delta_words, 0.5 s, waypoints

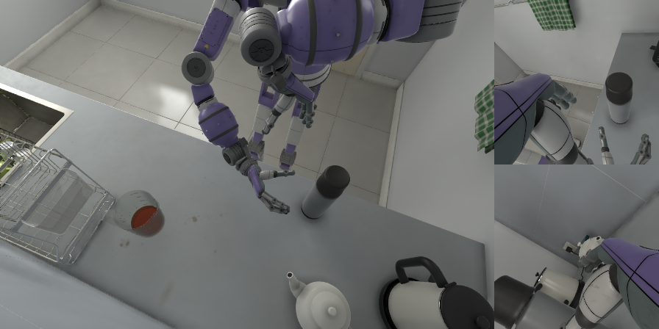R 141 690 292, 97 -9 -22, -22 1 -97, 96, tips 15 -12 123, 21 106 124, 4 107 125, -13 107 122. L 108 467 361, -10 96 -25, -91 -19 -36, 96, tips 15 11 123, 21 -104 124, 4 -104 125, -13 -105 122. Camera 835, 2 88 48, 100 -2 0

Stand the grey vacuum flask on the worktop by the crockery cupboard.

R left 3 up 3 near 1 tipaway 0t500499500i500501500m500500500r500499499 L right 0t500500500i500500501m500500500r501500499
